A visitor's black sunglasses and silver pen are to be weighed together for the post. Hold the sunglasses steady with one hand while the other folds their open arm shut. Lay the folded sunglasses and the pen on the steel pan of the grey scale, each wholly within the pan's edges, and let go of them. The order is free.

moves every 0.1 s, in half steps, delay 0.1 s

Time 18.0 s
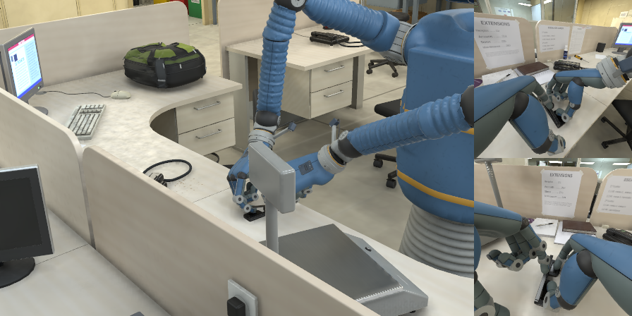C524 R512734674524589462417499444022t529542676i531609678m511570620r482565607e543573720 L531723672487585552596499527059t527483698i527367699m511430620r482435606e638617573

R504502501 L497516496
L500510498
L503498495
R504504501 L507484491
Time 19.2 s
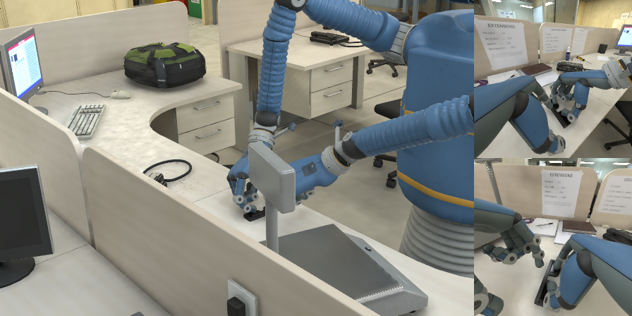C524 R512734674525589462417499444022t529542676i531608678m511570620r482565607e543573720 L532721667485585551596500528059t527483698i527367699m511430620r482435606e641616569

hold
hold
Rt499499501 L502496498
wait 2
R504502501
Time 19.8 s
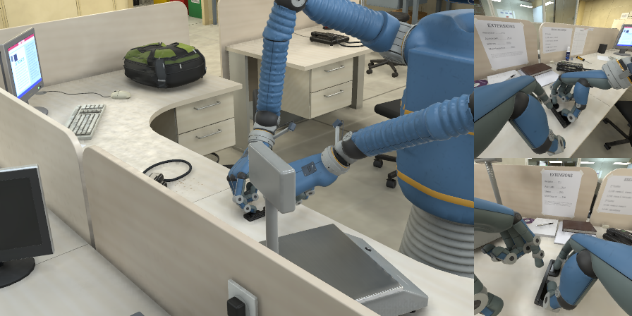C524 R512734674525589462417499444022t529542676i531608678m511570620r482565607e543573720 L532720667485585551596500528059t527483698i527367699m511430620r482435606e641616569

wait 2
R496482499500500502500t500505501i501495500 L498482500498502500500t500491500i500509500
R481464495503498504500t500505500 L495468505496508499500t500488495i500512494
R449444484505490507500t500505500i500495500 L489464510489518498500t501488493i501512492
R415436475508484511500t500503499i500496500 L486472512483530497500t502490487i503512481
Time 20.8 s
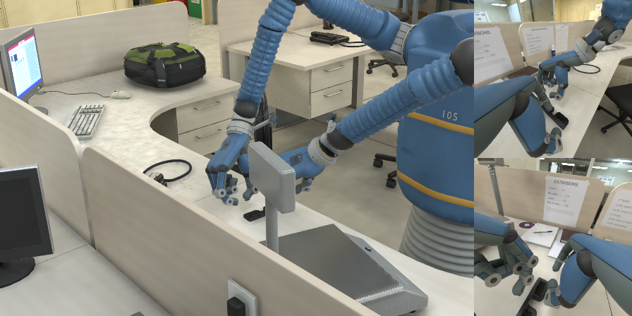C524 R493724669523593470425497434011t530549676i532601678m511570620r482565607e546568721 L529717669499590543600499505033t528467685i529386682m511430620r482435606e634594584

R406472446507484517500t500500499i500499500m499500500r500500499 L481492507478532503500t501493496i500503502m500500498r500500498e456414709
R413476439505486517500t501505499i501495498m500500498r500500498 L483494507478530503500t500499497i500501499m500501500r500500501e466450680
R416478432505486517500t500500501i499503501m500500502r500500502 L485498508476532504500t500499500i501502498r500501500e472486630
R419480422505484519500 L490504512476534504500t500495500i501506497m500500497r500500497e476512579
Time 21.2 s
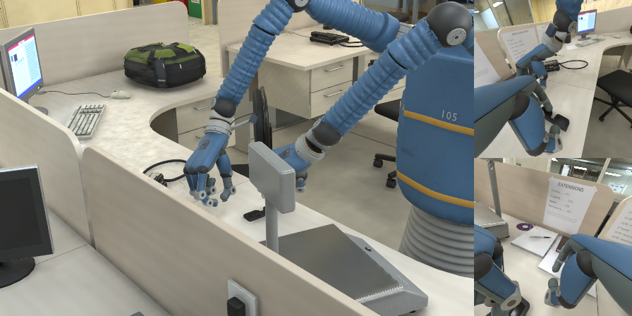C524 R477720661519595476432495427007t530551675i532597677m511570618r482565605e546572716 L525717670505594534599500486026t529462679i530389680m511430619r482435606e628578613

R421482409505484519500 L490508514476536504500t500500498i500499498m500499501r500500501e478532540
R423482397503482522500i500501500 L488508514477538506500t501499498i500500499m500499500r500500501e480542515
R427484384503482522500 L488508516477540508500t501503498i500496500m500500502e481548505
R436486375503480522500 L488510514477540510500t501502498m500500501e480552499
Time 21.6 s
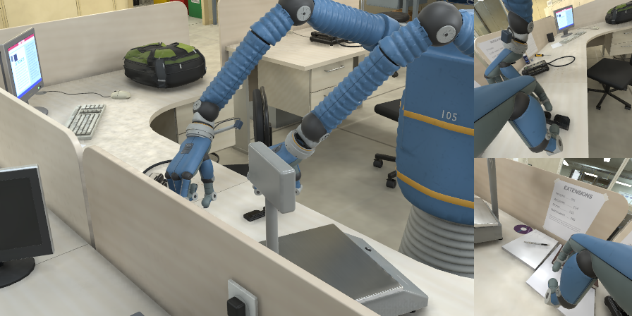C524 R463718647513597481440492420009t530550676i532600678m511570620r482565607e546580708 L523718672509598520594499466025t529460677i530390678m511430619r482436606e625579622

R447488367504480524500 L488512516478542512500t500501499i500499500e481554495
R460492361502480524500 L488512514480542513500e481556493
R475496354500480524500 L490512514480544515500e482556491
R484502359499482522500 L492512511482544517500e484554490
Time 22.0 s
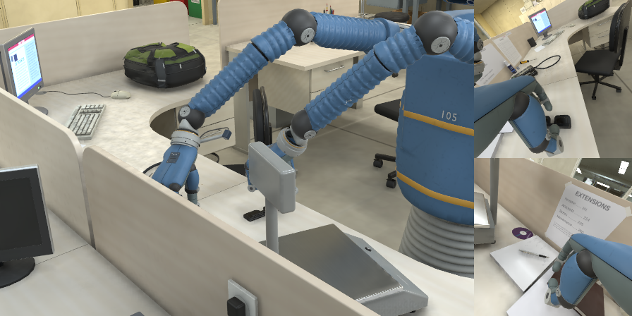C524 R453717627506599485451490413009t530550676i532600678m511570620r482565607e547593697 L521721673506600506583498445027t530462676i530389679m511430620r482436606e623585622

R493506365498482523500 L494514513482544517500e484554490
R498514387497486521500 L493514509484542517500
R502520413497488517500 L498514511486538516500
R503522445496492513500 L499514506488534516500
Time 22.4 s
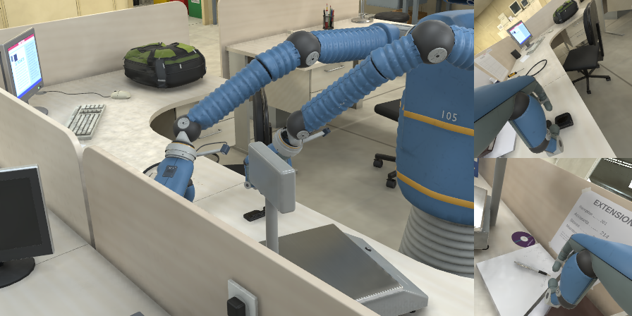C524 R450719607498599487462487409009t530550676i532600678m511570620r482565607e548607689 L519724675498600495568498426027t530462676i530389679m511430620r482436606e622590621

R506516471 L503510506492526513500
L503508504493518509500
R508500497 L504502501497510505500
hold
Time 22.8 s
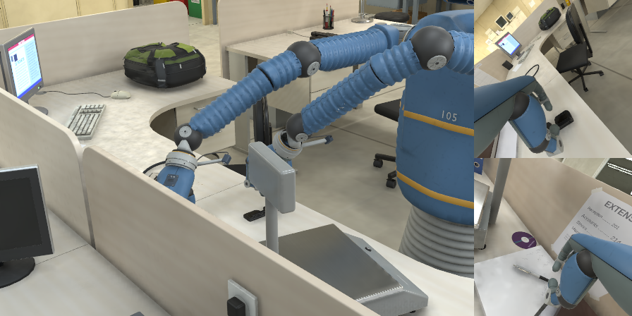C524 R450722601494599486465485408009t530550676i532600678m511570620r482565607e548615688 L518726675490599490557498418027t530462676i530389679m511430620r482436606e621593619

hold
hold
L502496500
R509496503 L502498500
R520500499 L502508500
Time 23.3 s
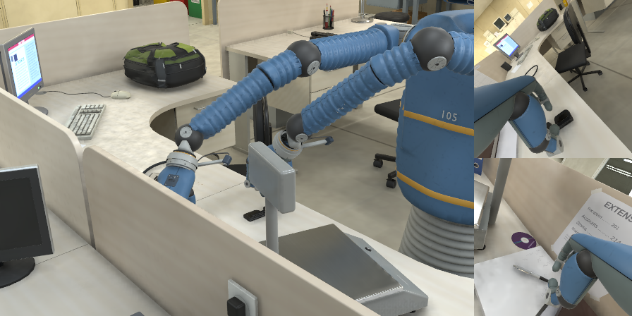C524 R450722601494599485465484408009t530550676i532600678m511570620r482565607e548614688 L518726675489599490555498417027t530462676i530389679m511430620r482436606e621594619

R535506492 L502524500
R552516486500500500500 L502542502502502500500
R562526482 L502552502
R558536483 L502546500
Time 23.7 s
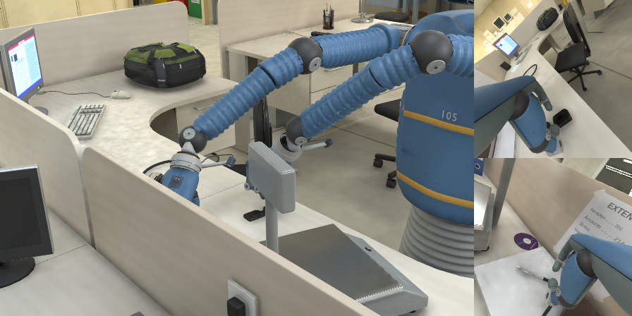C524 R453723600494599485465484408009t530550676i532600678m511570620r482565607e550611686 L518729675490599491555498417027t530462676i530389679m511430620r482436606e620597619

R545540489 L502530500
R528536496502498498500 L502512500
R516524499500498498500
hold
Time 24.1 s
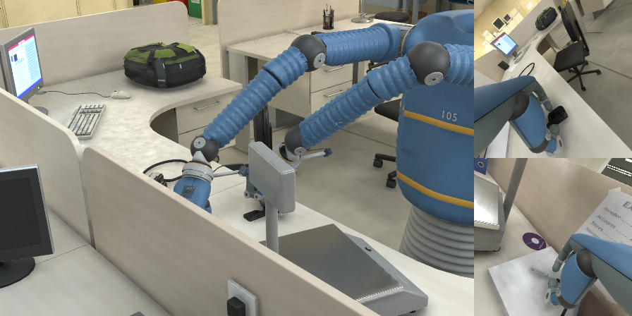C524 R461730597494599485464484408009t530550676i532600678m511570620r482565607e552610684 L518735675490599492555498416026t530462676i531389678m511430620r482436606e619603618

hold
Li499498501
hold
L504500499
Li499497501
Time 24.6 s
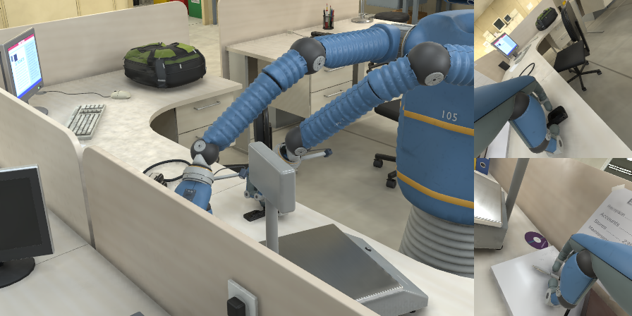C524 R461731597495599485465484408009t529550676i532600678m511570620r482565607e551612685 L518736675490599492555499416026t530462676i530389678m511430620r482436606e619603618

Rt500505500i500495500 Lt500496500i501504501
hold
hold
R504496501t500502500i501495500 Lt500494500i500505500
Li500505500
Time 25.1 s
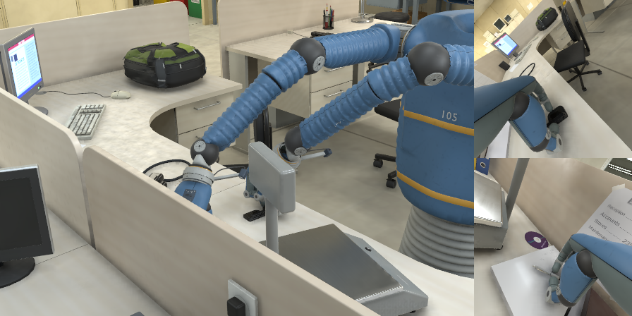C524 R461732597495599485465484408002t529555675i532596678m511570620r482565607e551612685 L517735676489599492555499416021t530458676i531393678m511430620r482436606e619603618

Rt500502500i501495500 Lt500500499i499500500
Rt500503500i500495500 Lt501496498i501505498m500500498r500500498
Ri500495500 Lt501491496i502509496m500501495r500500495
Rt500503500i500495500 L506502499t501487496i502513495
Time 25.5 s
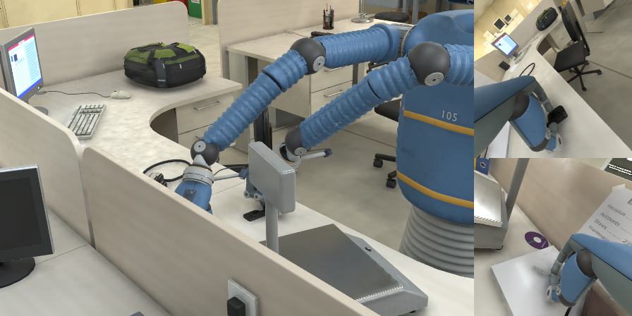C524 R461732597495599485465484408000t529557675i533590679m511570620r482565607e551612685 L517736675489599492555499416019t530457676i531394678m511430619r482436605e619603618

Rt500504501i500501500 Lt501487496m500501495r500500495
R505496503 Lm500500495r500500495
R504500501t500501500i500497499 Lm500500495
Rt501501498i501494498m500500496r500500496 L504502499m500500495r500499496
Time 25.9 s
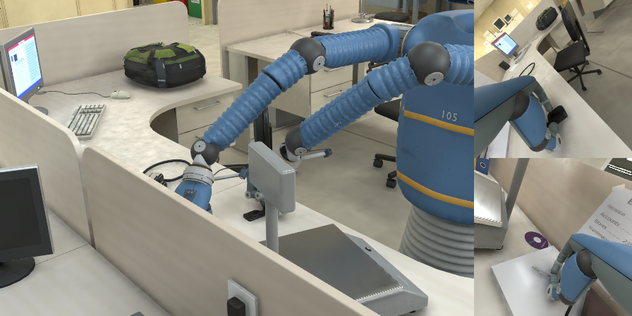C524 R461732597495599485465484408000t529561676i533589679m511570620r482565607e551612685 L517736675489599491555499417018t530456676i531394677m511430612r482435598e619603618

R504502501m500500495 Lm500500495r500499496
Rt501503498m500500495r500500495
Ri501495498m500500496r500501496 Lm500500495r500499496
R504502501t501505499m500500496r500501496
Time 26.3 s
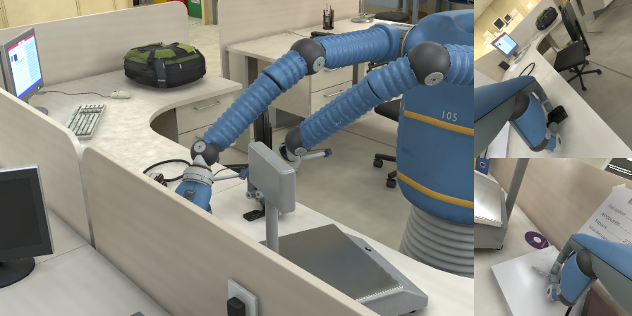C524 R461732597495599485465484408000t530560675i534587679m511570614r482565602e551612685 L517736675490599491555499416018t530456676i531394677m511430606r482434594e619603618

Ri501494498 Lm500499497r500498497
Lm500498498r499498498
Rt501506498i501493497m500500498r500501498
R505504503
Rt501507497i501492496m500500497r500501498
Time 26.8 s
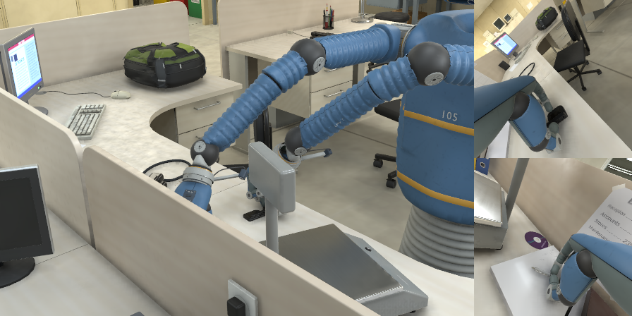C524 R461732597495599485465484408000t530560675i534586679m511570610r482566598e551613685 L517736675490599491555499416019t530456676i531394677m511429602r481432590e619603618

hold
Rt501508497i501491495m500501497r500500498
hold
Rt501509497i502490495m500501498r500500498
R505502503 L506500499
R505494503t501510496i502489494m500500498r500501498 L506494499
R507482507 L507480493
R515450528t502511496i503488493m500500498r500501498 L512450472
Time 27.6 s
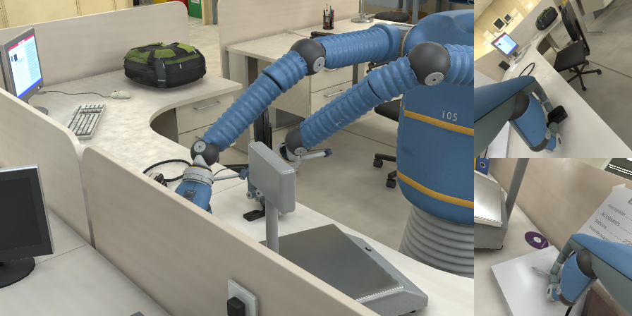C524 R461732597495599485465484408000t529560675i533587679m511571606r482567594e551612685 L517736675490599491555499416019t529456676i531394677m511428602r481432590e619603618

R527416553502498500500 L520416446
R537396581t502512495i502487492m500500498r499501498e510380525 L529400414
R546396600504496499500 L538404393
R550410614506496497500 L540420378
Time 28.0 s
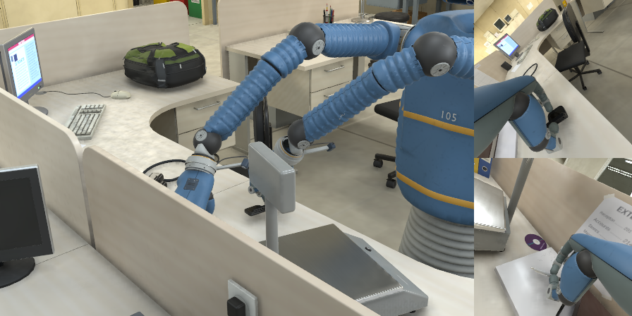C524 R464723603494599485465484408000t530560676i534586679m511571603r482568592e552597687 L519727669489599491555499416019t529456676i531394678m511428602r481432590e622594613

R551420619507494495500m500501499r500500499 L540434368
R556426621507494495500e517406544 L539442364
R562428622507494495500e521410545 L541446362
R571428616507494495500e531412542 L543448362
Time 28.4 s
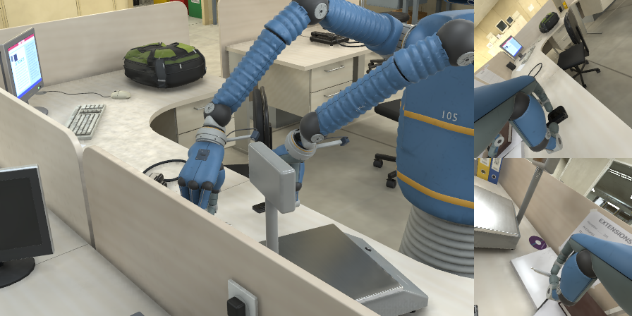C524 R471710621493599487467485407000t530560676i533586679m511572602r481569591e555575697 L525715649488599491555499416019t529456676i531394678m511428602r481432590e631585597

R580428609507494495500e536414539 L545452359500500498500
R595430590507494493500e549416529 L544456357
R612434565507494493500e559420515 L544460357
R623446523507494495500e567436491 L546464357
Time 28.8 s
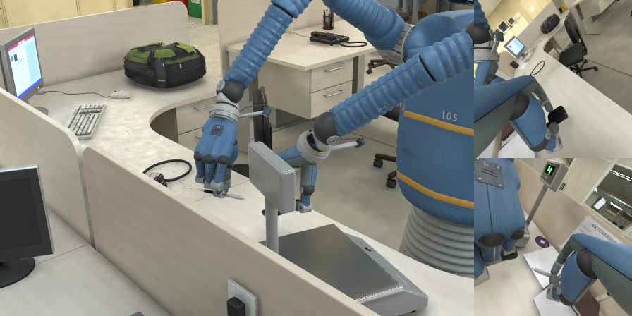C524 R483699638493599489469487406000t530560676i533586679m511572602r481569590e561557707 L531708628488599491555499416019t529456676i531394678m511428602r481432590e641581582

R629462482509494494500e572454466 L546466355
R620482439509492494500e567480439 L544468353
R607500406e558504420 L544472353
R589514385508494497500e548526409 L544476355
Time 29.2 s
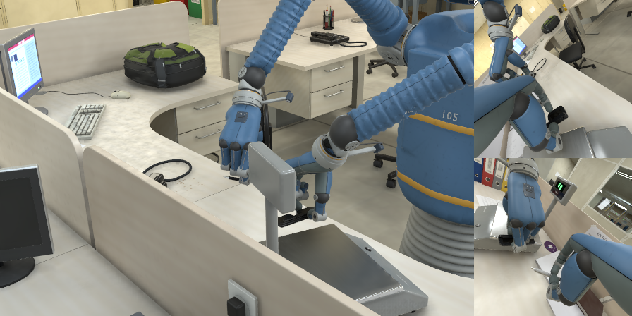C524 R502692639495599491471490405000t530560676i533586679m511572602r481569590e573545707 L538703605488599492554499416019t529456676i531394678m511428602r481432590e652580570

R577524372506494497500e540540405 L544482355
R568528368504494499500e534550406 L546486355
R562528367504494499500e514554425 L546490355
R555528374e501554441 L545500361
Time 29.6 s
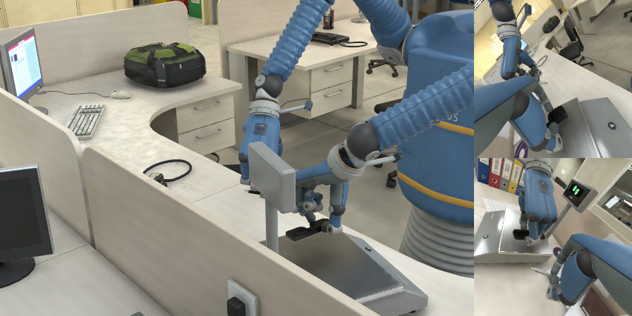C524 R514696620497600495474495404000t530560676i533586679m511572602r481569590e581548693 L544700583488599492554500416019t529456676i531394678m511428602r481432590e661582560

R548526383502496500500e487554457 L541510372
R538520405e479548471 L533524400
R529512427 L523536428
R517506457 L514542459
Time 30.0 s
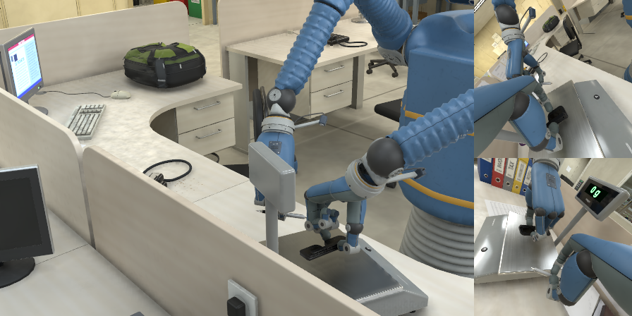C524 R523701601498600499476499403000t530560676i533586679m511572602r481569590e583555685 L551701562488599492554500416019t529456676i531394678m511428602r481432590e668588553

L505538483
L503530495
R500496502496498501500 L502520502
hold
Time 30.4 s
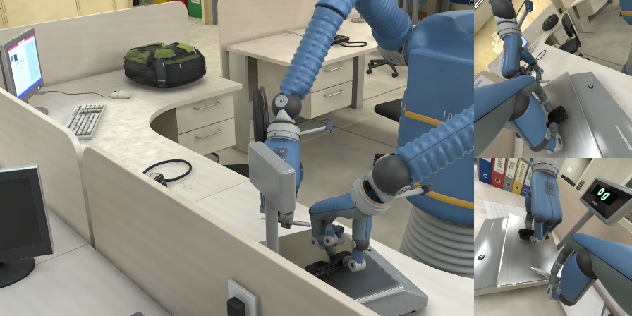C524 R525702595497600498476498403000t530560676i533586679m511572602r481569590e583557683 L552708556489599492555499416019t529456676i531394678m511428602r481432590e667593551

hold
hold
L500500502
hold
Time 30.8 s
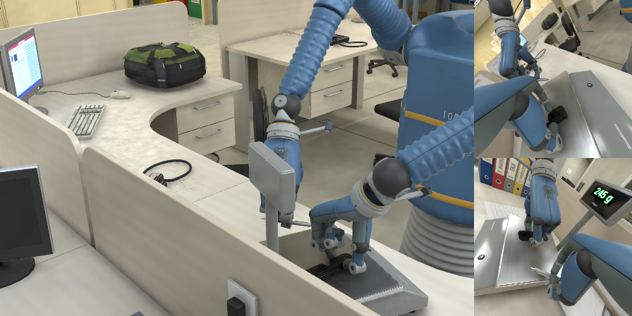C524 R525702595497600498477497403000t530560676i533586679m511572602r481569590e581557684 L552709556489599491555499416019t529456676i531394677m511428602r481432590e667593551

hold
Lt501493498i501506498
Lt500499500i500501500
Lt500502500i500498500
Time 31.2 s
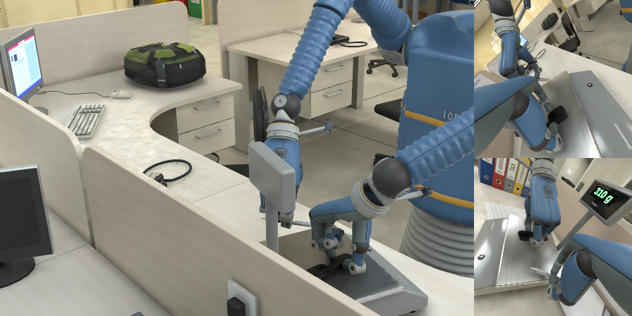C524 R525702595497600497477497403000t530560676i533586679m511572602r481569590e581557684 L552709556489599492555499416019t529456676i531395677m511428602r481432590e667593551

Lt500503500i500497500
Lt500504500i499495500
Lt500504500
Li499496501
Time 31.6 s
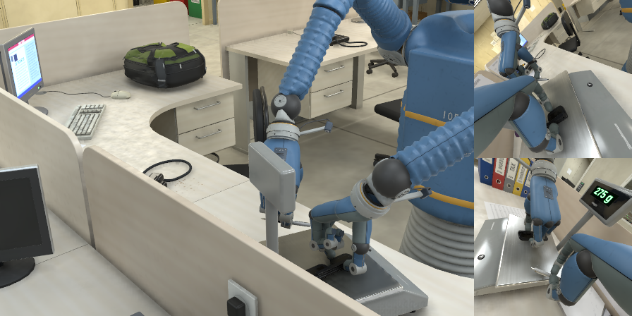C524 R525702595497600497477497403000t530560676i533586679m511572602r481569590e581557684 L552710556489599491555499416023t529459676i531392677m511428602r481432590e667594551

Lt500501500
L501492504
L501486504i499498501
L507470503
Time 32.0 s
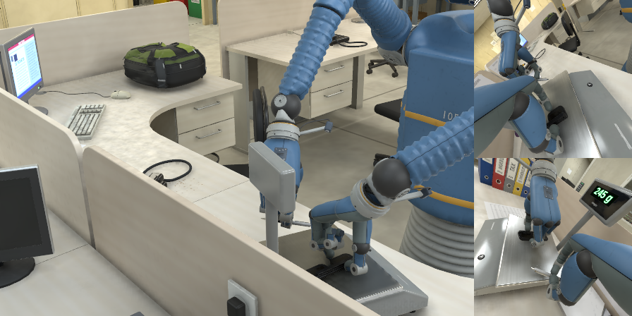C524 R525702595497600497477497403000t530560676i533586679m511572602r481569590e581557684 L552709556489599491555499416027t529462676i531390677m511428602r481432590e667593551

L514448502m500501504r500501504
R508496497i503486491m500500499e499516484 L536430498m500501509r500502508
R516494483502500500500e499518484 L566416494m500500509r501502508
R531490463502498500500e506520475 L593416489m500500510r501501509
